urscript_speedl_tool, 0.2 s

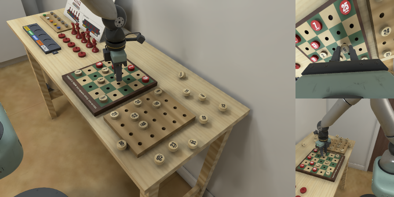R -93 527 697, 0 100 0, 32 0 -95, 27. Camera 588, 2 68 74, 100 -4 0

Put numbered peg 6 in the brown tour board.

speedl(in_tool([-0.001, 0.000, 0.062, 0.00, 0.00, -0.04]), a=5)
rq_move(255)
